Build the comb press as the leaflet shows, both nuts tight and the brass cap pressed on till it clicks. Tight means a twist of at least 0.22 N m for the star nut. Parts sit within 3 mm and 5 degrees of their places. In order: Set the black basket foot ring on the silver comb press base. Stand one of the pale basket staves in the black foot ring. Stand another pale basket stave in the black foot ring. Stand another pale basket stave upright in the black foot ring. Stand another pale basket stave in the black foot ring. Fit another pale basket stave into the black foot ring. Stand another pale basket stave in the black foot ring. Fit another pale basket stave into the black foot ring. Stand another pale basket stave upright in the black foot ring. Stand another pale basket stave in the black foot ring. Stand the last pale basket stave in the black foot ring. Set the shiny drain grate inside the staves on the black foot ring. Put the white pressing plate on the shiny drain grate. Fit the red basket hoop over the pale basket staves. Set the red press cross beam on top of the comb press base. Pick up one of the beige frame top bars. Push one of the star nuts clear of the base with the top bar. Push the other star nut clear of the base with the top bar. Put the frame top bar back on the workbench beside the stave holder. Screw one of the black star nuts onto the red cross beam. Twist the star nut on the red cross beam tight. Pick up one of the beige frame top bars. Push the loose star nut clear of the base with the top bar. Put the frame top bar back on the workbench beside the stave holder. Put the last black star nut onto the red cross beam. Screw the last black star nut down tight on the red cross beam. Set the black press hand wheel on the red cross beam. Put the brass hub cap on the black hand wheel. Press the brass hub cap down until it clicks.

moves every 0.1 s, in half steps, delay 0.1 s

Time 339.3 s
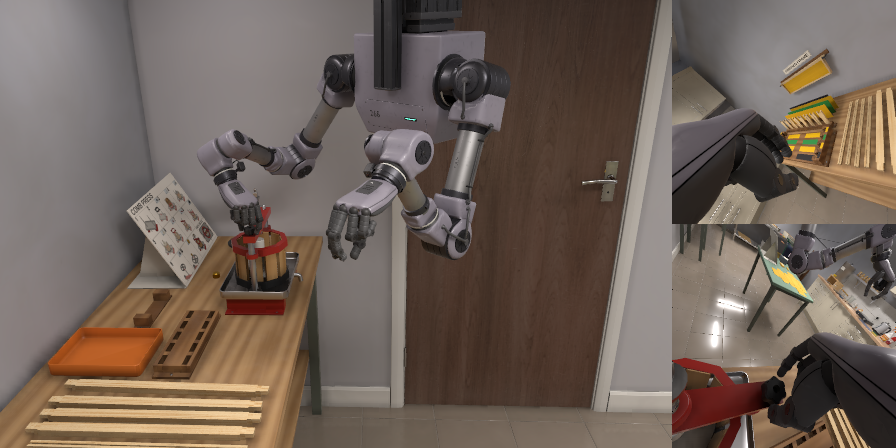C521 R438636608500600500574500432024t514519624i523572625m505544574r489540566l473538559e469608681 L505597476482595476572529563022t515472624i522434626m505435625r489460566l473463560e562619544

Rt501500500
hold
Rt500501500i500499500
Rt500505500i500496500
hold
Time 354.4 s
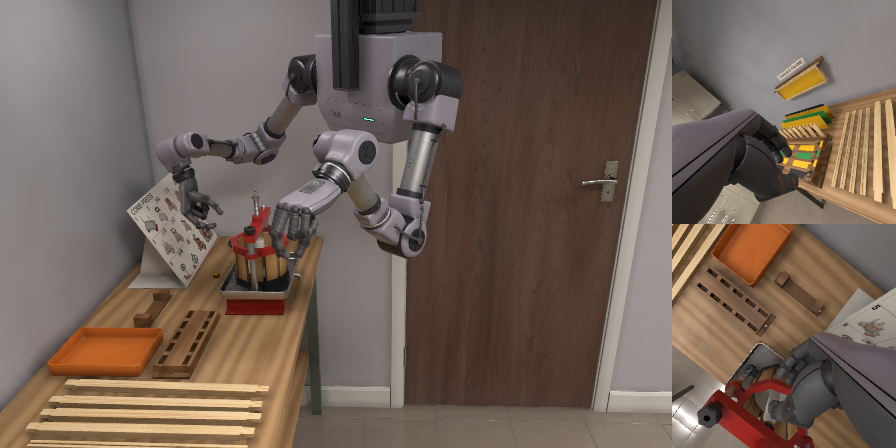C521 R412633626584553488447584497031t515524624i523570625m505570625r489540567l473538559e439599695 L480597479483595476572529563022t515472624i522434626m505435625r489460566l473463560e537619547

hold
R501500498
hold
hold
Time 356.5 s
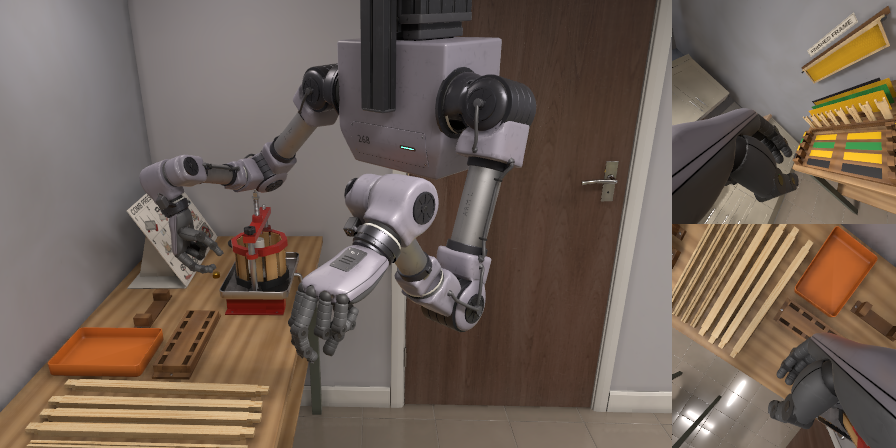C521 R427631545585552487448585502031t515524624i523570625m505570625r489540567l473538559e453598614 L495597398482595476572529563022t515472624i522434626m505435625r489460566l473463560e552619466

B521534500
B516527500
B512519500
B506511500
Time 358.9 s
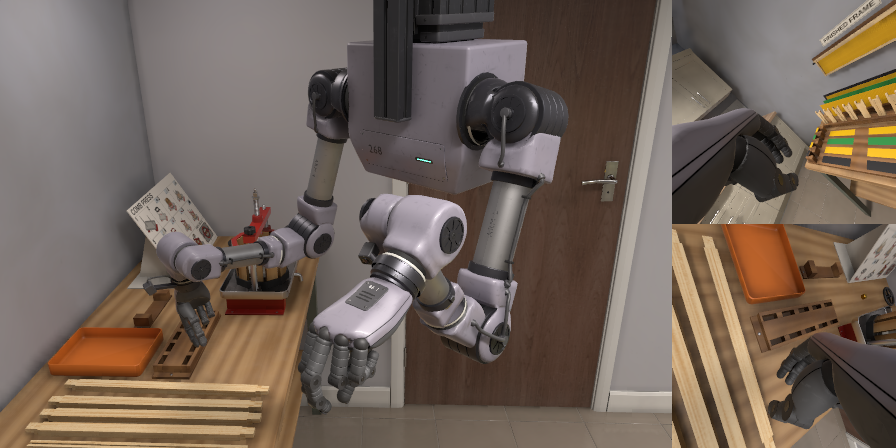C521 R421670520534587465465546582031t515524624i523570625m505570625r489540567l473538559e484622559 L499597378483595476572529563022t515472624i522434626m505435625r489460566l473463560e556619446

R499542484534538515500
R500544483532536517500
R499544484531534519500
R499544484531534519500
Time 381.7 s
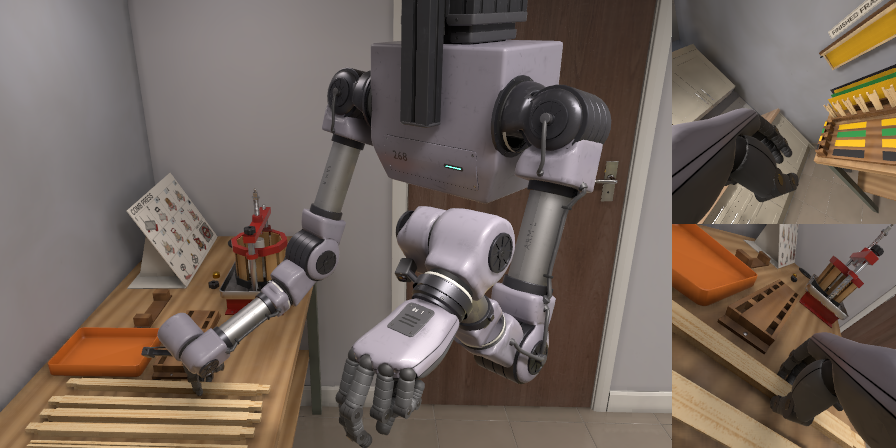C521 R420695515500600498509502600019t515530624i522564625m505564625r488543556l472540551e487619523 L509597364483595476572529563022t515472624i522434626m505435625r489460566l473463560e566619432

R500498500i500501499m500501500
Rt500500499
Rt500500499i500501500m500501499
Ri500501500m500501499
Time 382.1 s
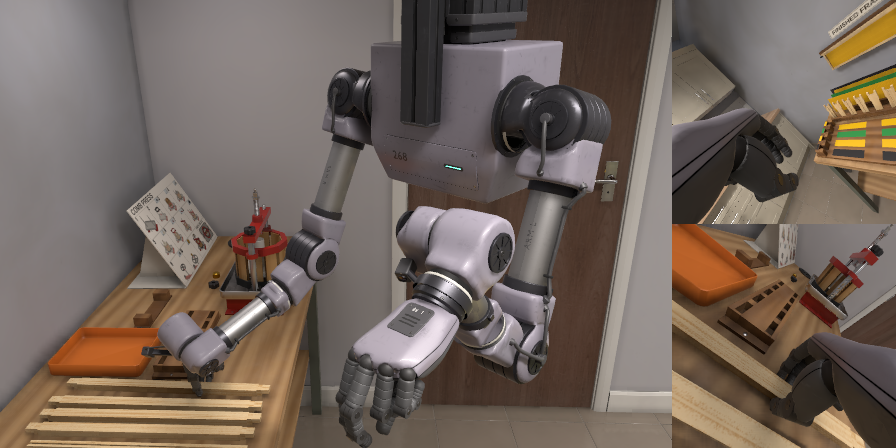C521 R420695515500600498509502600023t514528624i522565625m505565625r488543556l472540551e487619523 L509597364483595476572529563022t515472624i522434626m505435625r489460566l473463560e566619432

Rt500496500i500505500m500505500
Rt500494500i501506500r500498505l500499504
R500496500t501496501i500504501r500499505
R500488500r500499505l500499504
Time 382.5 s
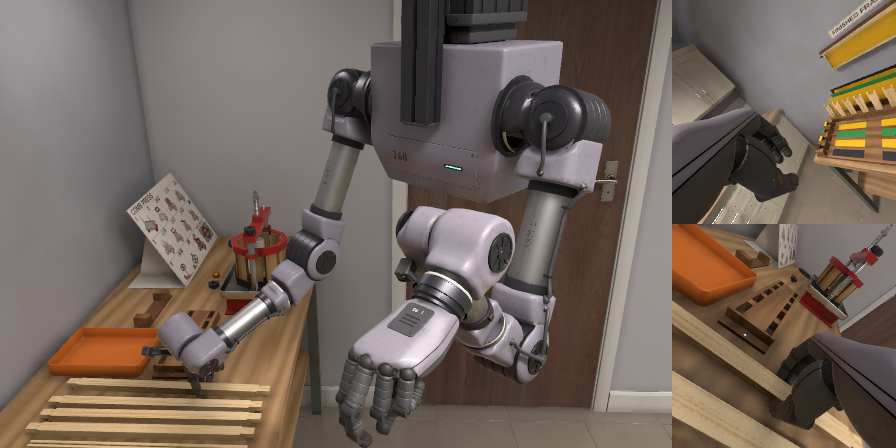C521 R420695515500600498509502600028t514525624i522569625m505569625r488542556l472540551e487619523 L509597364483595476572529563022t515472624i522434626m505435625r489460566l473463560e566619432

R500478500r500499505l500499504
R500468500i500499500r500499505l500499504
R500468500l500499504
R500472500l500499502
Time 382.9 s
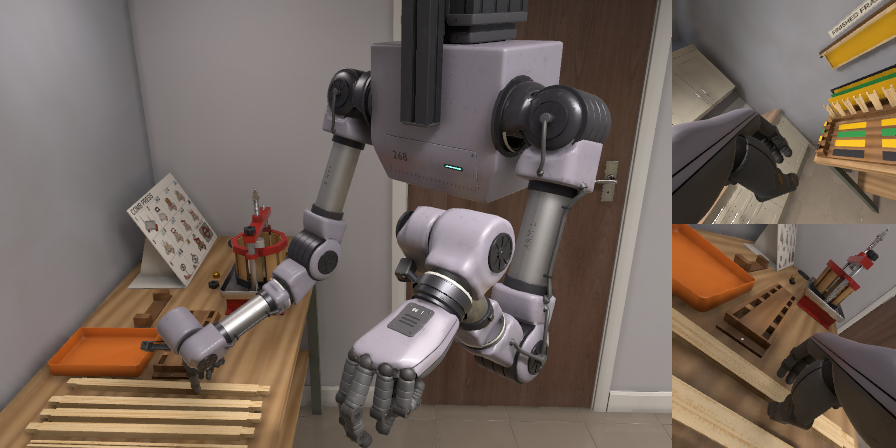C521 R420691515500600498509502600034t515522625i523571626m505570625r489540564l473539557e488619524 L509597364482596476572529563022t515472624i522434626m505435625r489460566l473463560e566619432

R500484500
R500494500
hold
hold
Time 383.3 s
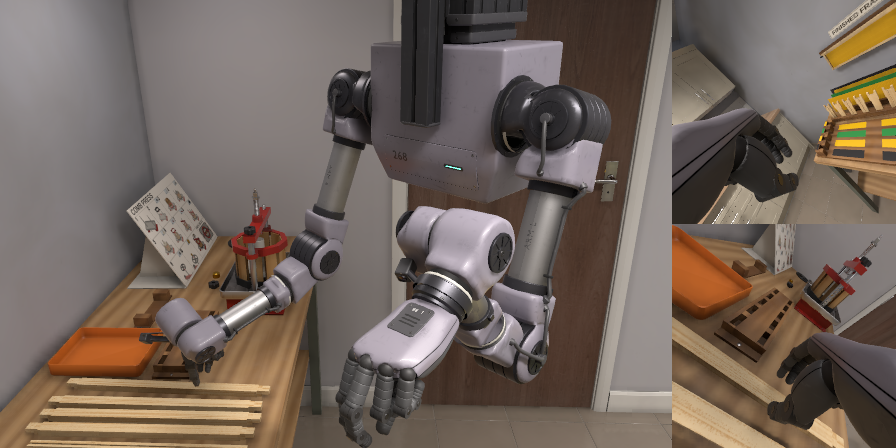C521 R420687515500600498509502600033t515522625i523571625m505570625r489540566l473538559e488620525 L509597364483595476572529563022t515472624i522434626m505435625r489460566l473463560e566619432

Ri500502500
Rt500492501i501510502m500492496
Rt500480501i502520502m500481479
Rt500474500i503527500m500474460
Rt500474497i502523497m500483459
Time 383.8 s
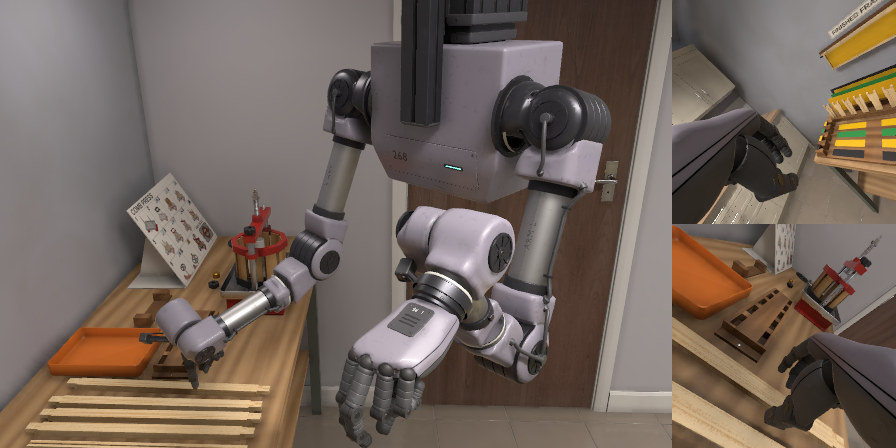C521 R420687515500600498509502600042t515514626i524582627m505560618r489540566l473538559e488620525 L509597364483595476572529563022t515472624i522434626m505435625r489460566l473463560e566619432

Rt500483497m500495476
Rm500498491
Rm500500495
hold
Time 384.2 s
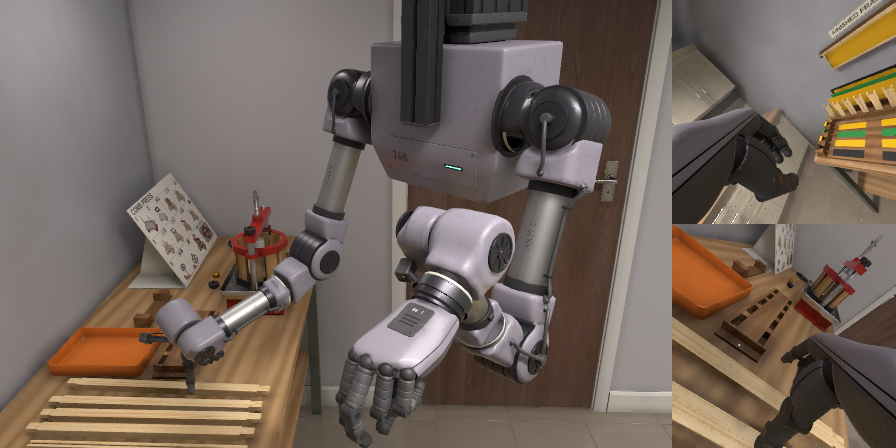C521 R420687515500600498509502600069t515488623i525601626m505543578r489540566l473538559e488620525 L509597364483595476572529563022t515472624i522434626m505435625r489460566l473463560e566619432

hold
R500486500503498502500t500503501i500499500m500500499
R500468497504494505500t500507502i500495500
R501446496503492510500t500510501i499493499
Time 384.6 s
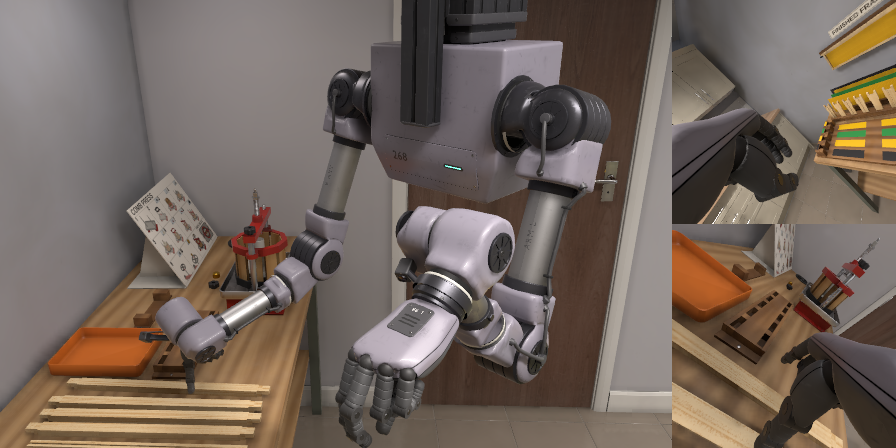C521 R420685515499600500508500600067t515489623i525598627m505544574r489540566l473538559e489620525 L509597364483595476572529563022t515472624i522434626m505435625r489460566l473463560e566619432

R501426496504488515500t500511501i500495499
R501414498504488518500t500511500i500497498
R503412500502488517500t500510500i500496499
R503408500502488517500t500510500i500493500
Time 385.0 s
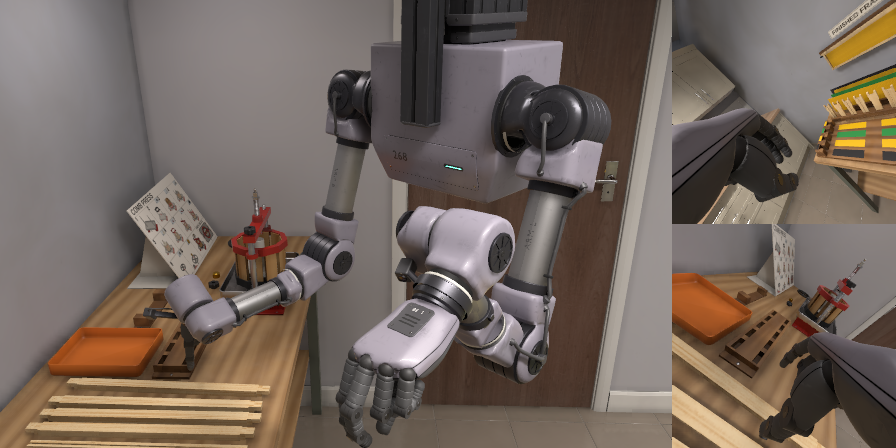C521 R419669514488599501500499600049t515503625i524591626m505544574r489540566l473538559e495622528 L509597364483596476572529563022t515472624i522434626m505435625r489460566l473463560e566619432

R504408501502488517500t500510500i499491500
R504412501500490517500t500499500i500499500
R505418504500490517500t500506499i499492499m500500499r500500499l500500499
R503436502499492514500t500498500i500499500m500499500r500500501l500500501
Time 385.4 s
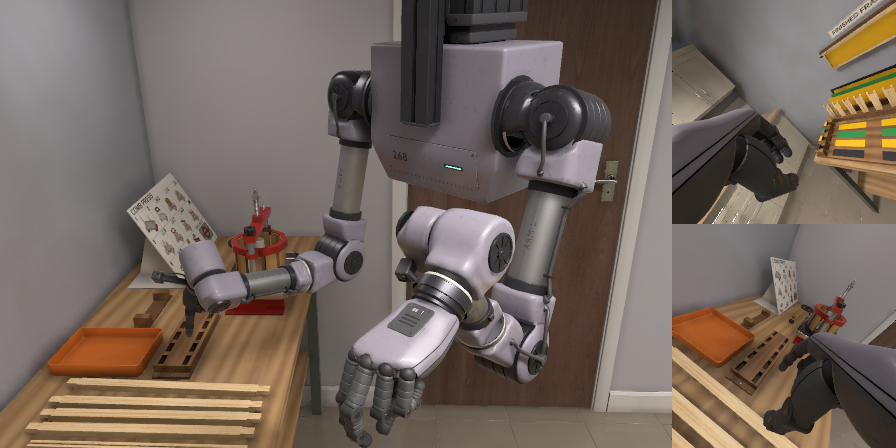C521 R420650514476597500492498600039t515510625i524584626m505544574r489540566l473538559e501623529 L509597364483596476572529563022t515472624i522434626m505435625r489460566l473463560e566619432

R502458501500494507500t500501500i500496500m500500501l500500501
R500478500t499500500i500498500m500500501r500500501
Rt501512498i499486498m500500498r500500498l500500498
Rt500499500i500499500m500500499r500500499l500500499
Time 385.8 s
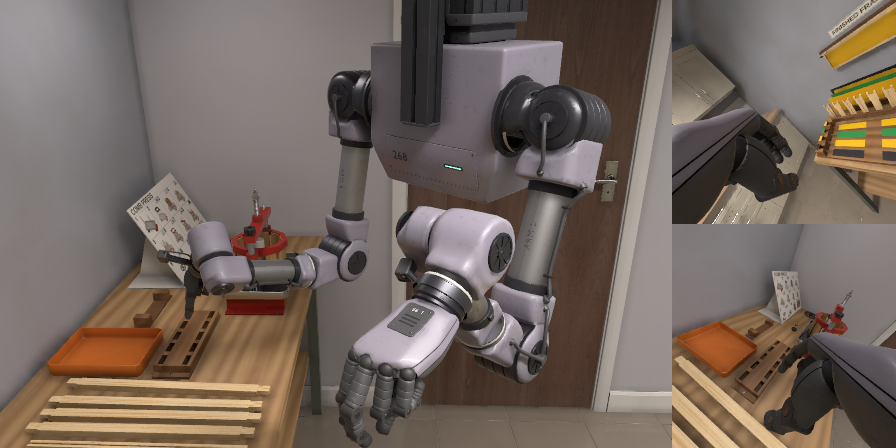C521 R420642515471596499488498599035t515512625i523579626m505543575r489540566l473538560e503623529 L509597364483595476572529563022t515472624i522434626m505435625r489460566l473463560e566619432

Rt500499500
Rt500497501m500500501r500500501l500500501 B499500500
B497496502
B493489504
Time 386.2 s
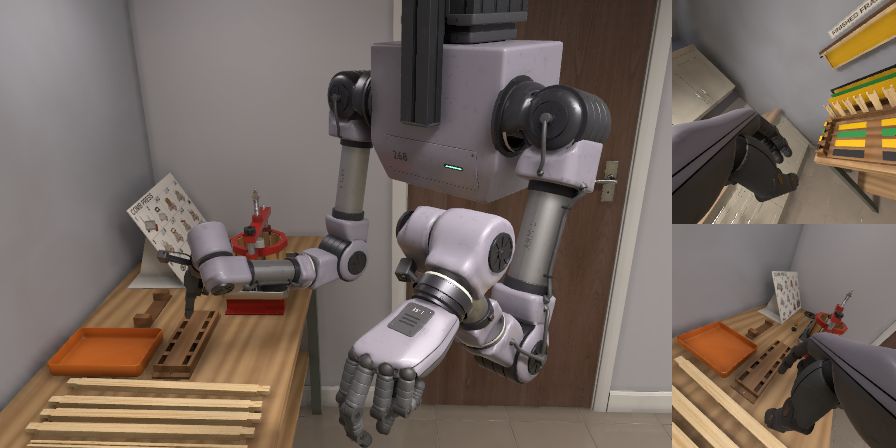C521 R420642515471596499488498599032t515514625i523578626m505543574r489540566l473538559e503623529 L509597365483595476572529563022t515472624i522434626m505435625r489460566l473463560e566619432

B488480508
B483472511
B478464515
B474458517
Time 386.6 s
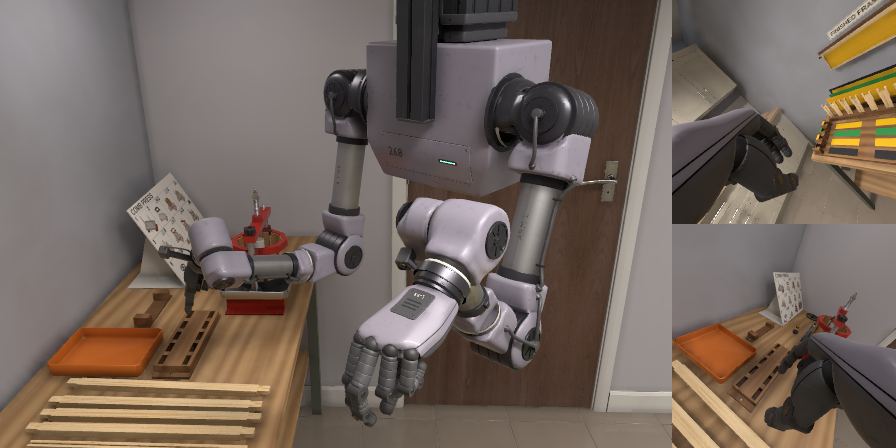C521 R418642522471596498486498599031t515515625i523578626m505543574r489540566l473538559e501623537 L511597374483596476571529565022t515472624i522434626m505435625r489460566l473463560e566619441

R499500502499500502500 B470452519
B467447522
B466444523
B465440524
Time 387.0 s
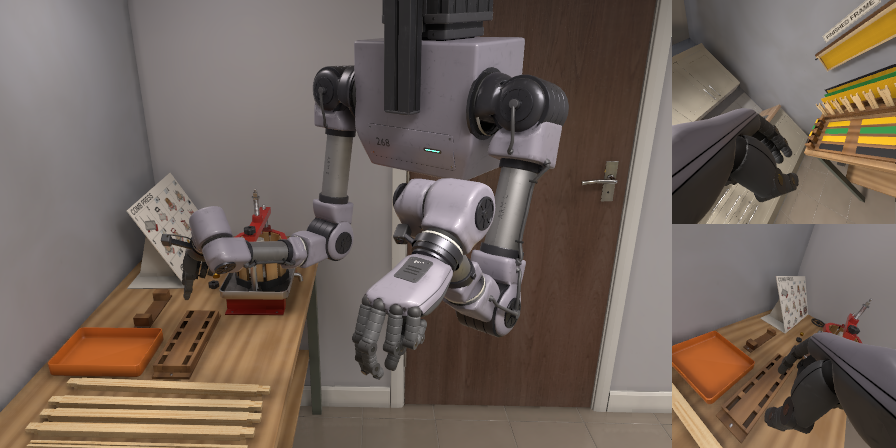C521 R413642537471596496480498598031t515515625i523578626m505543574r489540566l473538559e495623556 L514597395485595475567529569022t515472624i522434626m505435625r489460566l473463560e566619464

B464440524
B463439525
R502500501 B464441524
B465442524
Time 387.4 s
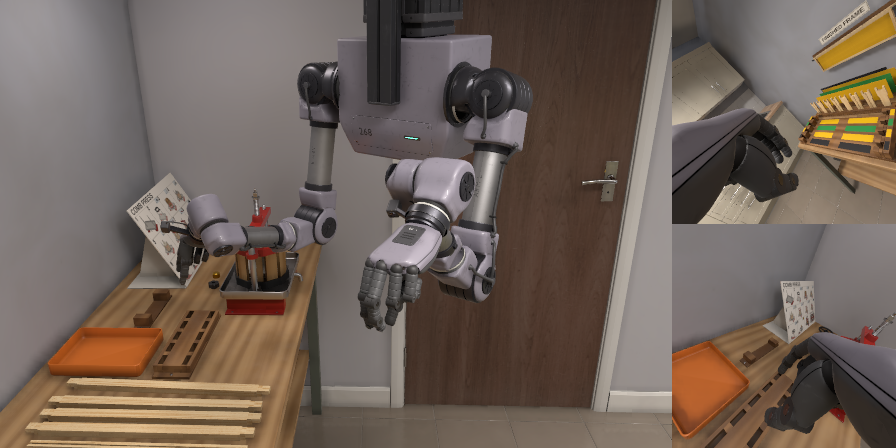C521 R406642554471596494474498597031t515515625i523578626m505543574r489540566l473538559e486623581 L516597419486596474562529573022t515472624i522434626m505435625r489460566l473463560e563619494

B467446522
B470450520
B473455518
B476461516
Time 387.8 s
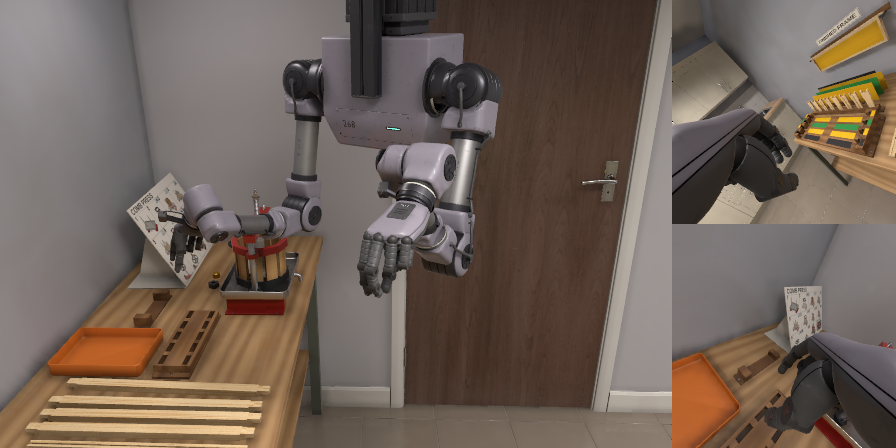C521 R397642573472596492467498594031t515515625i523578626m505543574r489540566l473538559e476623603 L516597445488596473557529577022t515472624i522434626m505435625r489460566l473463560e558619521

B480468513
B486477509
R500500497500500500500 B491486506
B496493503
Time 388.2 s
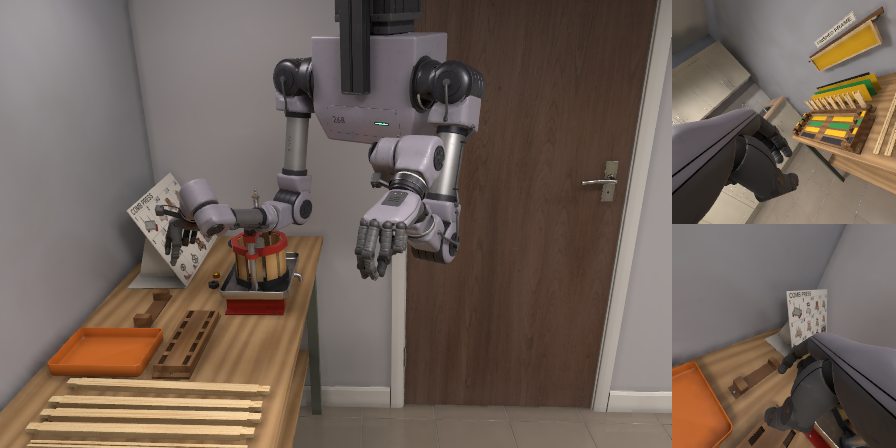C521 R392642581472596491464498593031t515515625i523578626m505543574r489540566l473538559e469623616 L516597458489595472554529579022t515472624i522434626m505435625r489460566l473463560e554619538

R501500498
hold
hold
hold
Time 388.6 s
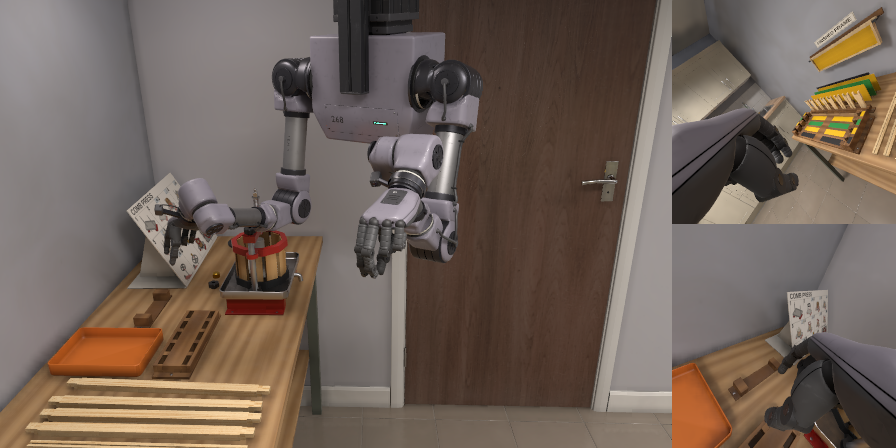C521 R391642582472596491464498593031t515515625i523578626m505543574r489540566l473538559e468623617 L516597459489595472554529579022t515472624i522434626m505435625r489460566l473463560e554619539

hold
R504502505500492497500
R506502512499482494500
R513504522499468494500
R517502530500458493500
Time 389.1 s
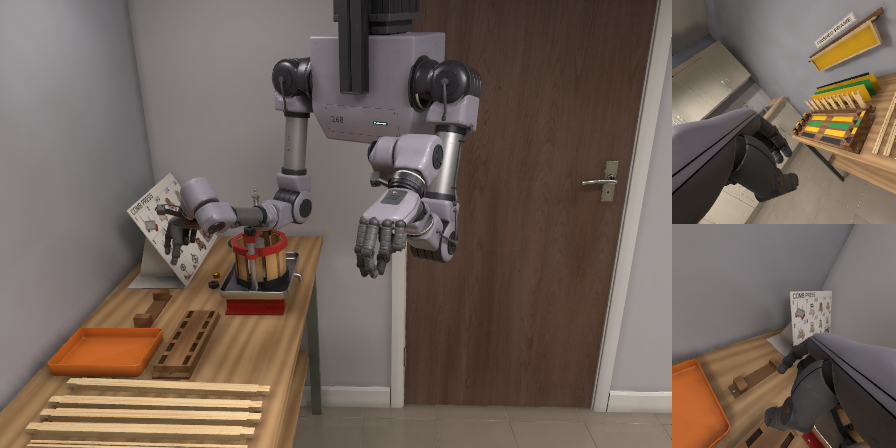C521 R392642583474596489458499591031t515515625i523578626m505543574r489540566l473538559e469623620 L516597459489596472554529579022t515472624i522434626m505435625r489460566l473463560e554619539

R518500536502452491500
R517496538504446491500
R516494535506448492500
R517494533508448493500
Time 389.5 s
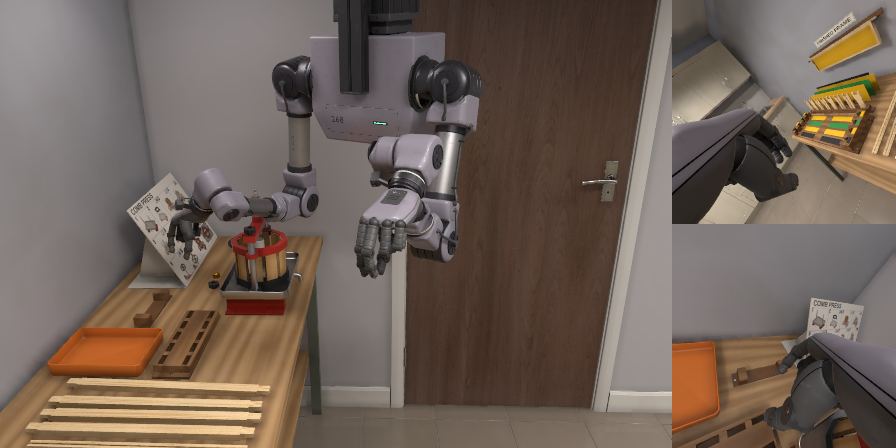C521 R396642589485598484430501571031t515515625i523578626m505543574r489540566l473538559e473624636 L516597459489596472554529579022t515472624i522434626m505435625r489460566l473463560e554619539

R517492530509448494500
R517494528512448494500
R516494522512448494500
R517496520513448492500
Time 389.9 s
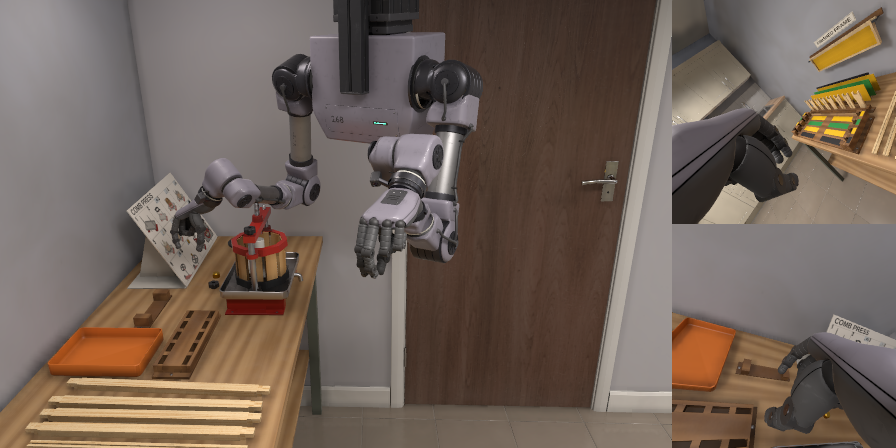C521 R400641595494599486410501544031t515515625i523578626m505543574r489540566l473538559e473620653 L516597459489596473554529579022t515472624i522434626m505435625r489460566l473463560e554619539

R518500519514448491500
R518502516516450492500
R519504512516450492500
R520508510516450489500
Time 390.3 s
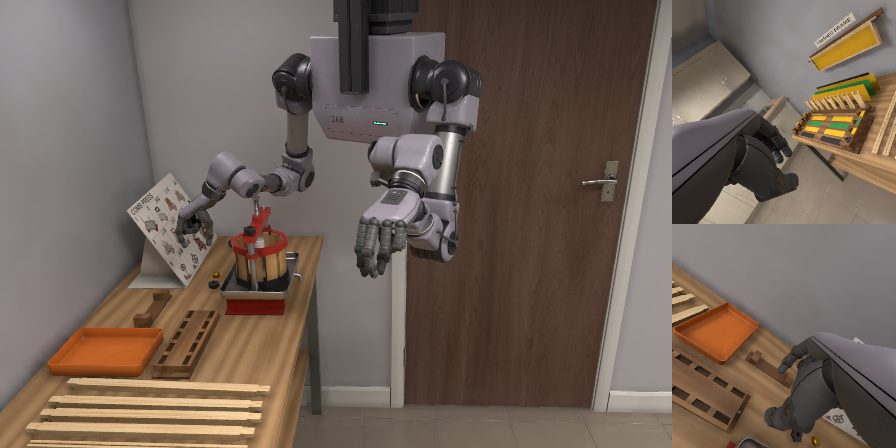C521 R404641600504600498400504503031t515515625i523578626m505543574r489540566l473538559e469614668 L516597459489596472554529579022t515472624i522434626m505435625r489460566l473463560e554619539

R519510512516450489500
R519514512517452490500
R517516510518452489500
R516518509518450489500
